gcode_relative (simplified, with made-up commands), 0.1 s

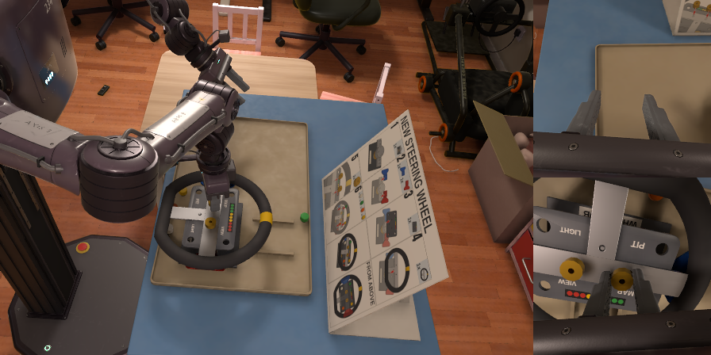R 441 -75 95, 0 0 -100, -29 96 0, 24. L 479 263 132, 74 -11 -66, -14 -99 1, 48. Base. Camera 520 -713 919, 3 66 -75, 100 4 8

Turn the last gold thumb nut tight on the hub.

T1 G91 G1 X0.0 Y0.0 Z0.0 A0.0 B0.0 C9.9 S38.6
